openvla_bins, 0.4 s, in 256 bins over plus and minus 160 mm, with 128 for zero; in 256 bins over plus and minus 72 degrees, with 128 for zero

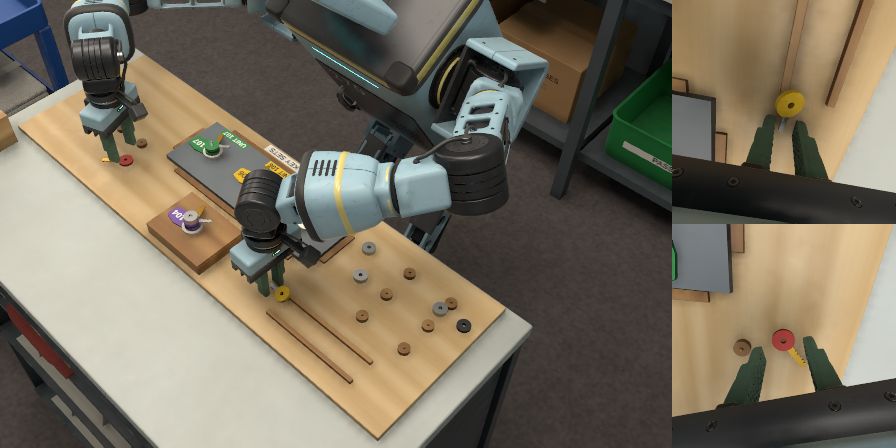R -407 -146 1500, 0 65 76, -42 69 -59, 42. L -110 100 1325, 0 64 77, -71 54 -45, 20. Base. Camera 1097, 0 -65 -76

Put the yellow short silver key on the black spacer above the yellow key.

128 128 128 128 128 128 98 128 129 129 128 128 128 1 128 128 128
